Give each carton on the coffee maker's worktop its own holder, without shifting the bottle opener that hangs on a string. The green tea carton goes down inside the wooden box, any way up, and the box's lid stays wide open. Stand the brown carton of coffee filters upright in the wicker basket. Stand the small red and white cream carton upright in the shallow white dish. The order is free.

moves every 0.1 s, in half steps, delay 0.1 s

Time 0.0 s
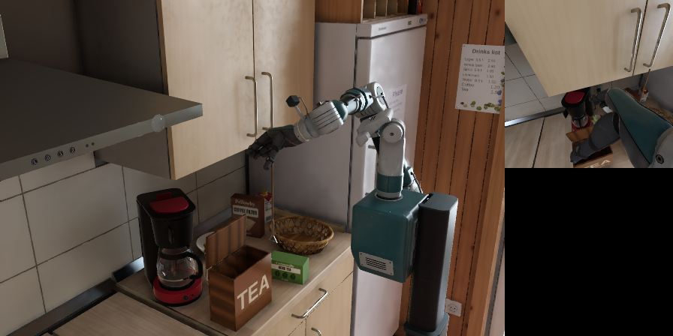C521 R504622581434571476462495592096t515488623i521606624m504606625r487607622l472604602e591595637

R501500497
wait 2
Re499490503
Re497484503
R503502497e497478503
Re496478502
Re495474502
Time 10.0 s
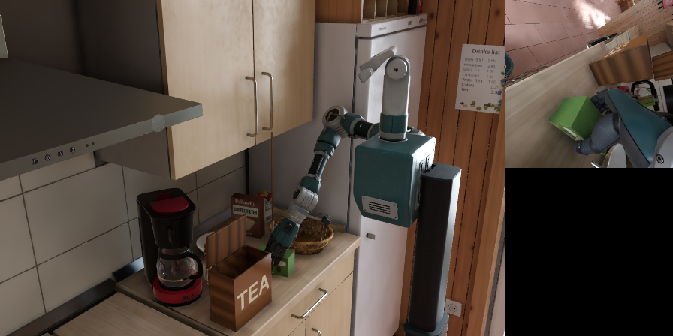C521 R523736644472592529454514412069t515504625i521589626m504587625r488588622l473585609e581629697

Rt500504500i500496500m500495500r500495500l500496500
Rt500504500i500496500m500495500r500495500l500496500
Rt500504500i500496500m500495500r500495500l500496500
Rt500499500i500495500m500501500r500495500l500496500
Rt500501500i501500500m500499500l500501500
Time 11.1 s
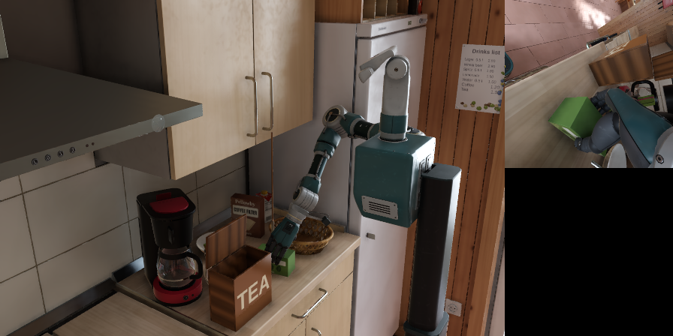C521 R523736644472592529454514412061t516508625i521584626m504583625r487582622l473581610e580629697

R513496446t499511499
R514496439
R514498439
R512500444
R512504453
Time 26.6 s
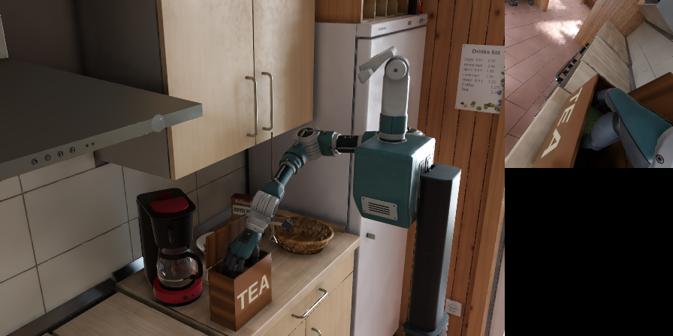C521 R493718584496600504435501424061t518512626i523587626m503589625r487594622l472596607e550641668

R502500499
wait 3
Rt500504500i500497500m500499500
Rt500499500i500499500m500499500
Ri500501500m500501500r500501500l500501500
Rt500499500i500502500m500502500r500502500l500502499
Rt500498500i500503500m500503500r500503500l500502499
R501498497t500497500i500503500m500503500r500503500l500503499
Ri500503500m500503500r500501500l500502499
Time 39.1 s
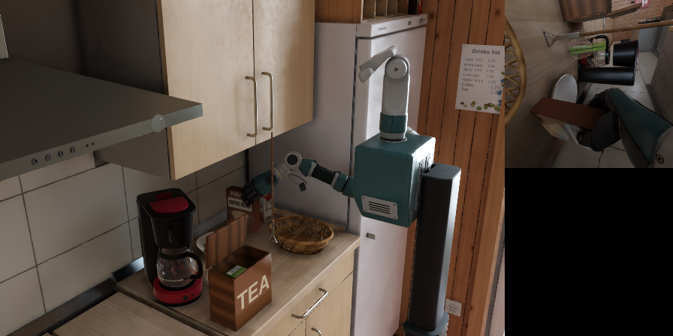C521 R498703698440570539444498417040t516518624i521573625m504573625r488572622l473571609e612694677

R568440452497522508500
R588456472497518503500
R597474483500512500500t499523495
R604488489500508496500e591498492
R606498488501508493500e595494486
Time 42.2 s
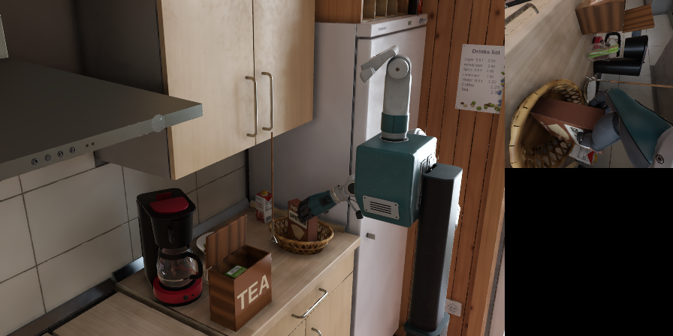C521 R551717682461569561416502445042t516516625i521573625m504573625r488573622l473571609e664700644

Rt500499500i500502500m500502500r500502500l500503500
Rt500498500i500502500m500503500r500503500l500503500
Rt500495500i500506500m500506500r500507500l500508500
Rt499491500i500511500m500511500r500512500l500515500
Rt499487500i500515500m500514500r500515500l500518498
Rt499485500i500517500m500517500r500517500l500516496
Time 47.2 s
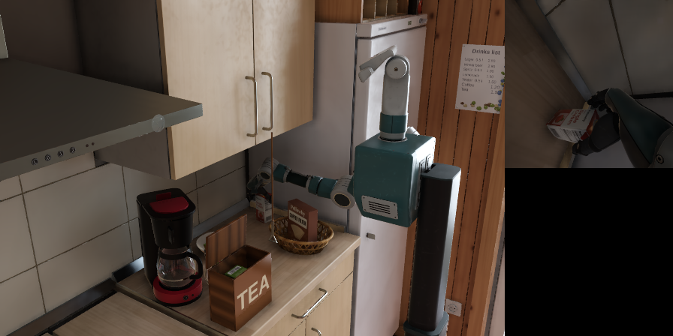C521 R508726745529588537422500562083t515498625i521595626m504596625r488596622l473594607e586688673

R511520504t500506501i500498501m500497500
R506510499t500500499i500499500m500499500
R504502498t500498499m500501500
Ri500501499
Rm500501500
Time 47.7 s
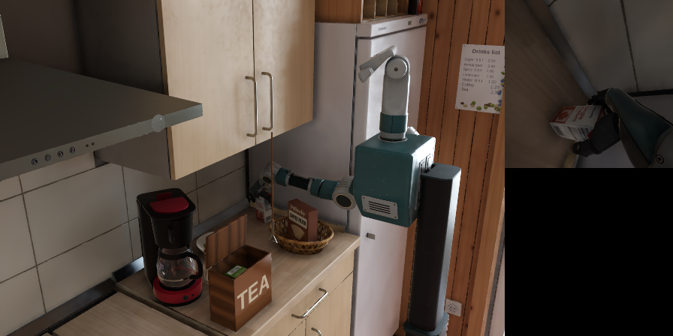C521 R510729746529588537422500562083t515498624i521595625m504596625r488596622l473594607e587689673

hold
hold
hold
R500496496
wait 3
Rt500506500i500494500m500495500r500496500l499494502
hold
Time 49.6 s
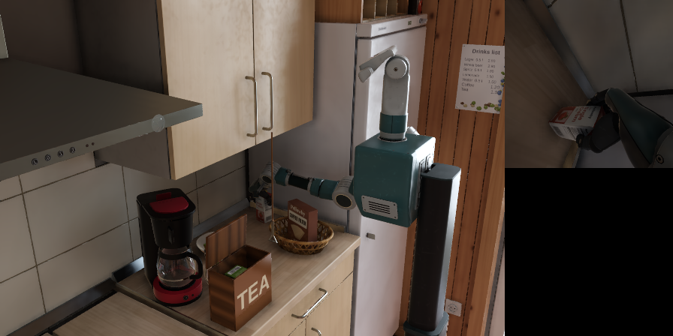C521 R509728746529588537422500562053t515513624i521583625m504580626r488581622l472590609e587689673

Rt500512499i500494500m500498499
Rt501521497i499490499m500496499l500499500
R500494496500496500500t501521497i499489499m500494499r500497499
R499486492500492500500t501521496i499488498m500492498r500496499
R493476485500484500500t501521496m500491498l500498500
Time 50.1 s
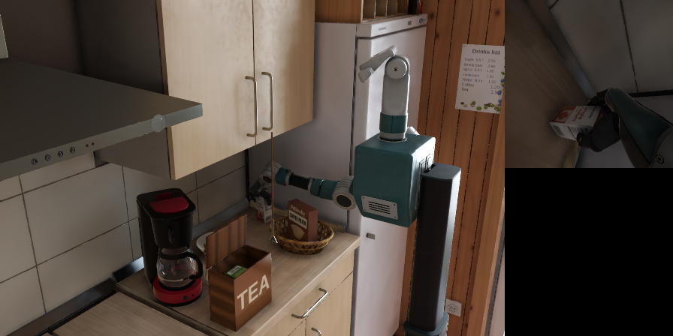C521 R509728746528588537420500560050t516516624i521581625m504580625r488577622l472589609e588689673

R488470479500478500500t500521496
R482466469500472500500i500488499
R478466460500468500500m501493499l500499500
R474466450500464500500
R472470447500462500500
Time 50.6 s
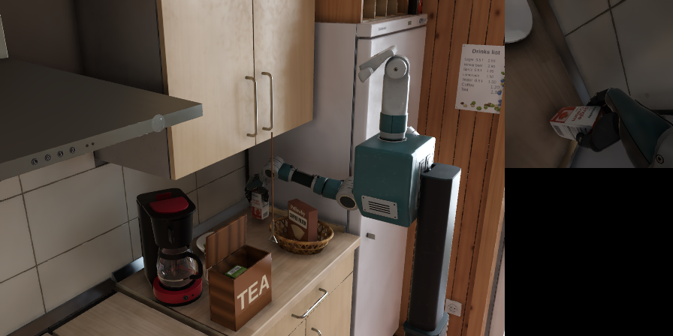C521 R504720738518588543407501538049t516516624i522580625m504580625r487577622l472586609e591690674

R471474445500460500500t499521496i499489499l500499500
R473478444500462500500
R473478444498462501500
R473480444498462501500
R472482447500462500500t498521496l500499500
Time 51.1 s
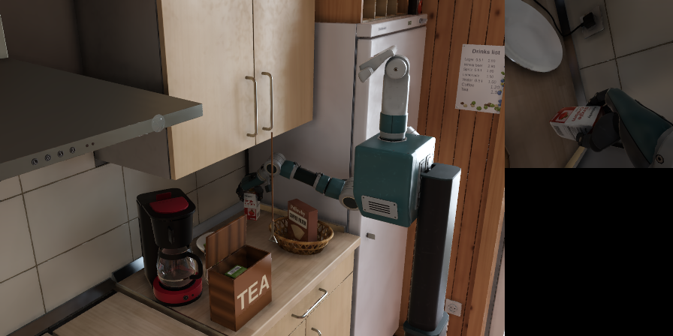C521 R496715725502588547400501504049t516516624i521580625m504580625r487577622l472585609e593691675

R469484446500462500500
R469486446500462500500
R470488448498462501500
R471490449498462501500
R469490450500462500500l500499500
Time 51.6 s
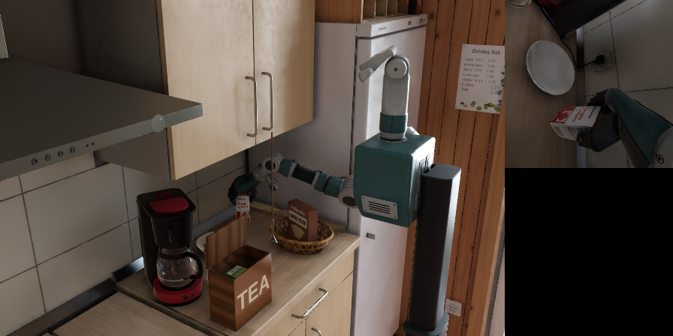C521 R487712712486588545405500470049t515516624i521580625m504580625r487577622l472584609e592689676

R468494448500462500500
R468494448500460500500
R468498448498460501500
R466498449498462501500
R468502448500462500500
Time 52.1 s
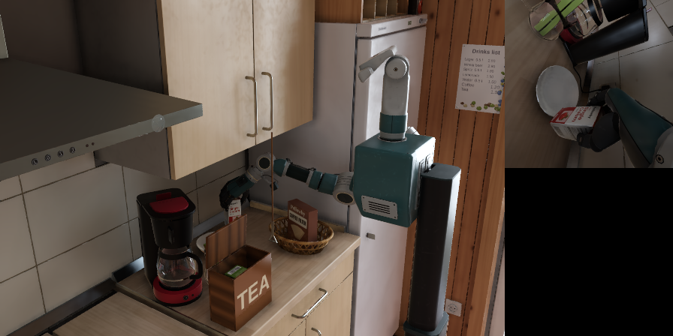C521 R478712699472589537421500439049t515516624i521580625m504580625r487577622l472583609e586685676

R467504447500462500500
R469510450500462500500
R473514453498464501500
R478518460500468500500
R483522466501472502500
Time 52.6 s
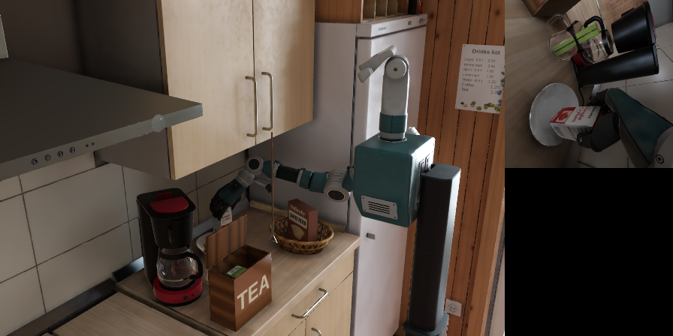C521 R470715687462589526445500417049t515516624i521580625m504580625r487577622l472583609e577681673

R489524474501476502500
R493522479500480500500
R495514485500486500500
hold
R502500495500498500500
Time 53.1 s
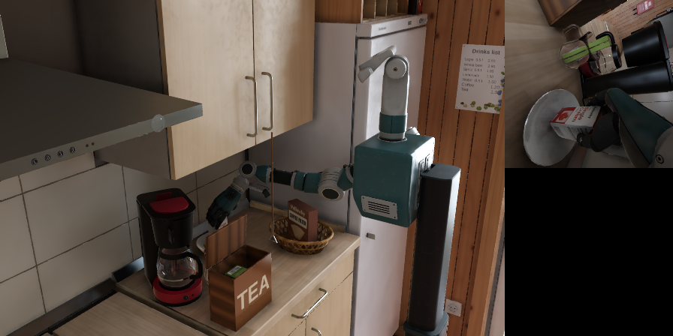C521 R467721683458588520458500409049t515516624i521580625m504580625r487577622l472583609e572679671

hold
hold
R501512497
R501526497
R500530496
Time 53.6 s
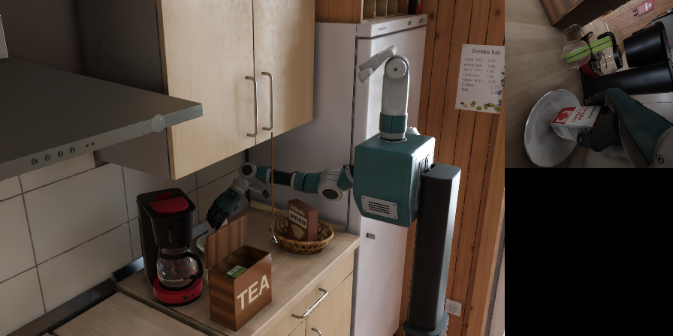C521 R468723683458589519458500409049t515516624i521580625m504580625r487577622l472583609e572680670

R500520496
R502510495
hold
hold
hold
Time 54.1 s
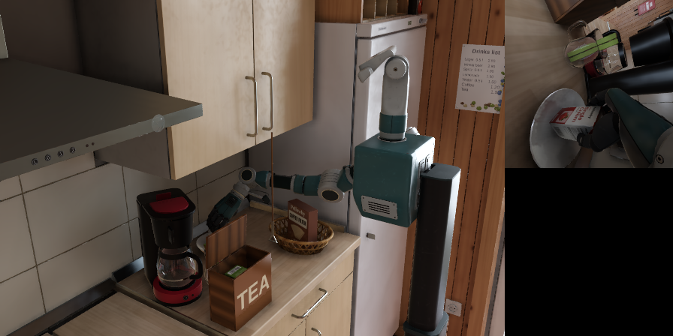C521 R467726683458588519458500409049t515516624i521580625m504580625r487577622l472583609e572680670

hold
Rt501522495l500499500
R501500497t500511498i499495499m500496499r500499500
Rt499500500i500499500m500499500r500499500l500501500
Rt500499500i500501500m500501500r500501500l500502500
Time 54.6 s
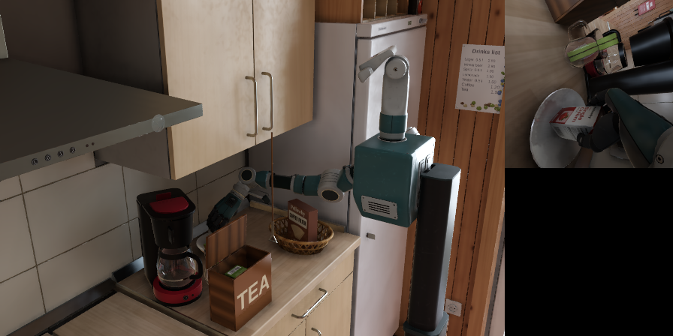C521 R467727683457588519458500409051t514515624i521581625m504580625r487577622l472583609e572680670

Rt500499500i500502500m500502500r500502500l500503500
Rt500499500i500502500m500503500r500503500l500503500
Rt500498500i500503500m500503500r500503500
Rt500491500i500508500m500507500r500509500l501503500
Rt501487500i500512500m500512500r500514500l501507498
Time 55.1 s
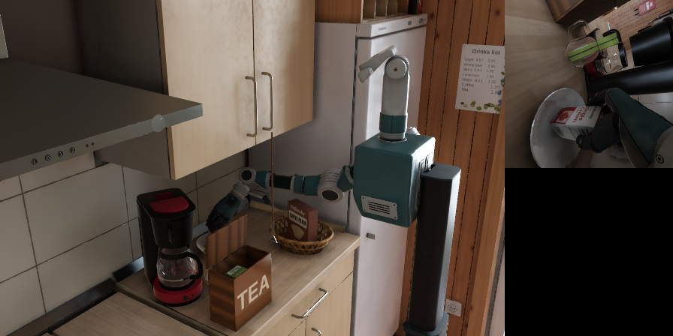C521 R467727683458588520458500409065t514508625i521588626m504587626r487585622l473589609e572680670

Rt501483500i500516500m500516500r500516500l500511496
Rt501483499i500512500m500517500r500516500l500513495
Rt500488498i500508499r500510500l499510495
Ri500504499r500508500l499506497
hold
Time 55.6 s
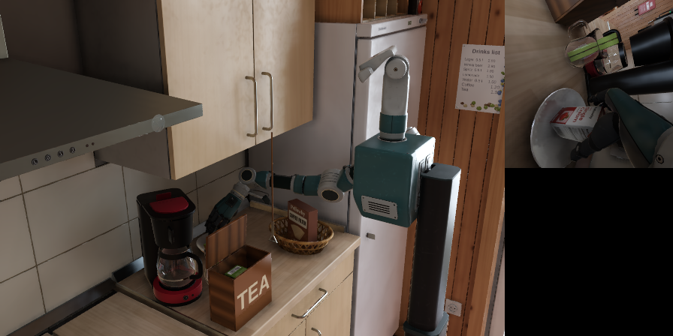C521 R467727683458588520458500409096t515489623i522604625m504606626r487605622l472601604e572680670

hold
hold
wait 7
R501496497
hold
R506488493
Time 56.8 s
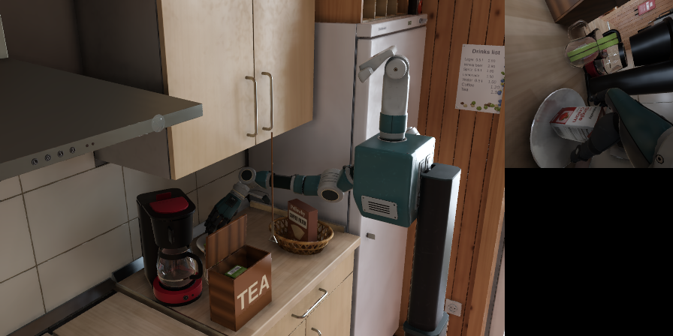C521 R467726683458588519458500409096t515488623i522605624m504606626r487607622l472604602e572680670

R514472487
R522450481
R530432478
R547430483501500502500
R572438499501500508500
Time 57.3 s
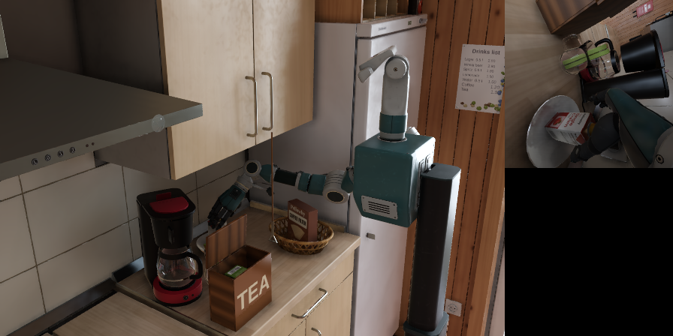C521 R474714679457588520458500409096t515488623i522605624m504606626r487607622l472604602e580684673

R586448512503502512500
R584454522507500516500
R566460521511500519500
R549466516511498519500
R535472509509498516500
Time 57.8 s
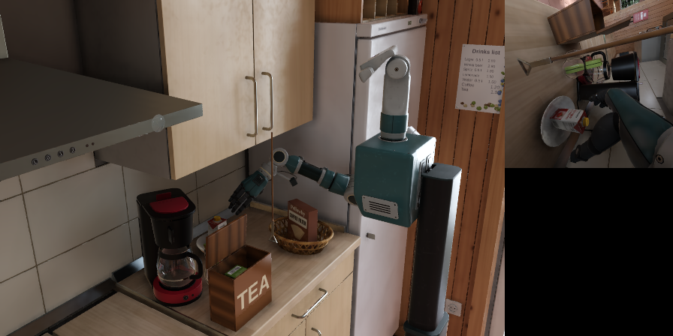C521 R492702684445579526458500409096t515488623i522605624m504606626r487607622l472604602e601690679

R525478506506500513500
R517486503504500509500
hold
hold
hold
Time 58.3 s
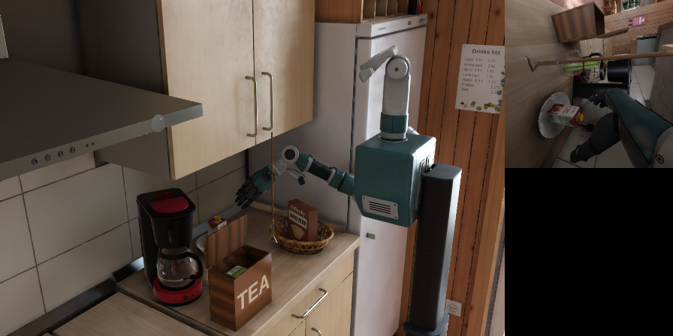C521 R496699686439574528458500409096t515488623i522605624m504606626r487607622l472604602e606691680

hold
hold
hold
R501500497
hold
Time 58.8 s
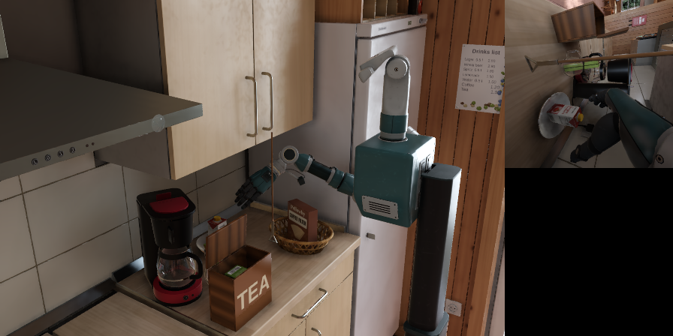C521 R496699686439574528458500409096t515488623i522605624m504606626r487607622l472604602e606691680

hold
R501500497
hold
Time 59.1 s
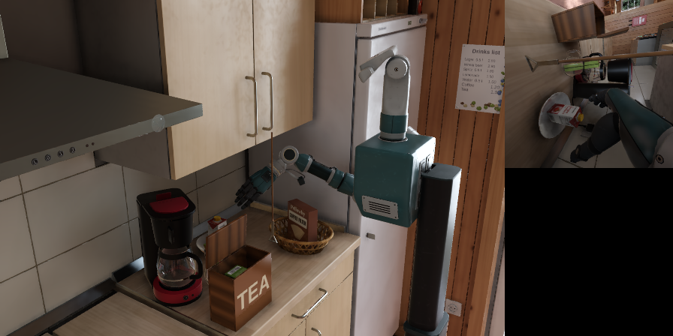C521 R496699686439574528458500409096t515488623i522605624m504606626r487607622l472604602e606691680

hold
hold
hold
hold
hold
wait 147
done
